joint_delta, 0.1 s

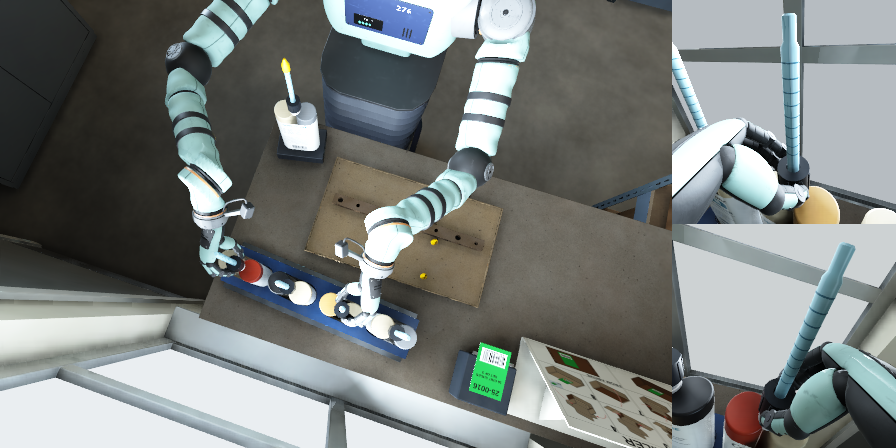R joints 78 43 -45 72 76 -76 89, 703 -141 245, 13 44 -89, 96 -29 0, 24, tips 12 20 104, 18 57 106, 4 57 106. L joints 67 21 -20 76 40 -91 114, 719 102 247, 43 -50 -75, -76 -65 0, 24, tips 13 -21 104, 18 -58 105, 3 -57 105. Torso joints 229. Base. Camera 721 89 1061, -20 -7 -98, -31 95 0

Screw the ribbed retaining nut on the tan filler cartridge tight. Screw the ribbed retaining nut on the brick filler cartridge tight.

R534456447530407296915485t503520494i499486496m500492498 L517564520404762655104485t502481494i499514496m500506498 B500500500
